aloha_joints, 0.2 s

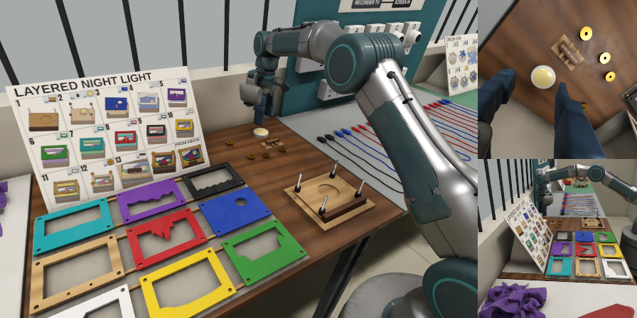R joints -9 53 51 4 80 -39, 727 125 69, -8 6 -100, -72 69 10, 68. Torso joints 30. Base. Camera -65 399 503, 78 -21 -59, -22 -97 5
[-0.153, 0.924, 0.883, 0.070, 1.403, -0.672, 0.76, 0.030, 0.000, 0.000, 0.000]

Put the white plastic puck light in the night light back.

[-0.152, 0.933, 0.885, 0.070, 1.383, -0.675, 0.76, 0.030, 0.000, 0.000, 0.000]
